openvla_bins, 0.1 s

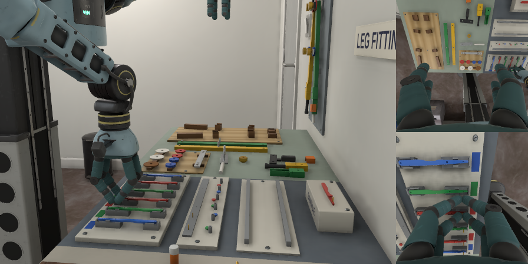R -158 122 749, 0 97 22, -99 -3 14, 0, tips 19 -7 130, 19 7 131, -19 7 131, -19 -7 132. L 59 -326 1037, 1 97 23, -13 23 -97, 112, tips 19 66 131, 19 -66 131, -19 -66 131, -19 66 131. Base. Camera 316, -1 -97 -23

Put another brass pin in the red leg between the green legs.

127 128 128 128 128 128 0 128 128 128 128 128 128 128 128 128 128 128 128 128 128 128 128 128 128 255 128 128 128 128 128 128 128 128 128 128 128 128 128 128 128
